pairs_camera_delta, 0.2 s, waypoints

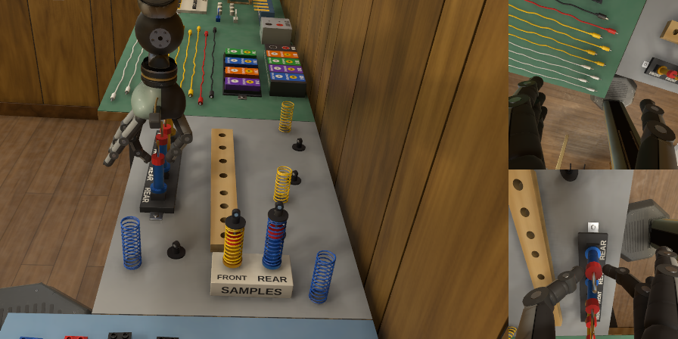R -175 -27 959, -11 83 55, -98 -1 -19, 24, tips 0 -22 144, 23 87 141, 0 20 146, -23 82 144. L -246 -408 1248, -8 83 55, 27 55 -79, 126, tips 0 76 145, 23 -74 147, 0 -74 147, -23 -74 147. Base. Camera 1451, 8 -83 -55

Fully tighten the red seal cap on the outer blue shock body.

R: position x=+1 y=-14 z=-10 grip=+25 thumb thumb_x=+0 thumb_y=-13 thumb_z=+1 index index_x=+0 index_y=+9 index_z=-6 middle middle_x=+0 middle_y=+14 middle_z=+0 ring ring_x=+0 ring_y=+13 ring_z=-8 | L: position x=+0 y=+0 z=+0 | base forward=+0 left=+0 turn_left=+0.0
